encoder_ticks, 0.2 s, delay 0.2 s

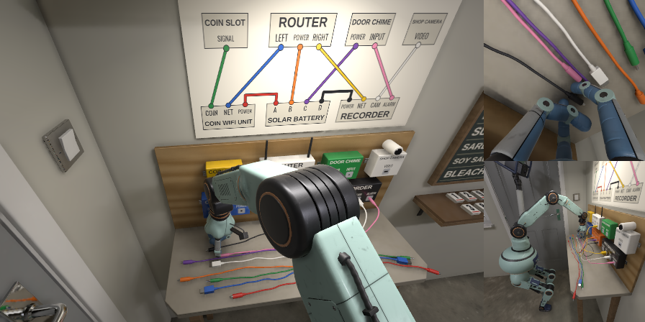R joints -20 40 79 -1 51 -89, 528 212 776, -2 5 -100, -32 95 6, 30, tips 0 28 102, 17 10 148, -19 9 147. Torso joints 159. Base. Head -8 34. Camera 69 198 1428, 82 -11 -56, -13 -99 0
1824,2499,2945,2041,2627,1039,30,0,28,102,17,10,148,-19,9,147,159,0,0,2048,1962,2436

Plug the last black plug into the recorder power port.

1824,2498,2949,2041,2625,1039,29,0,28,102,17,10,147,-17,9,147,159,0,0,2048,1963,2437
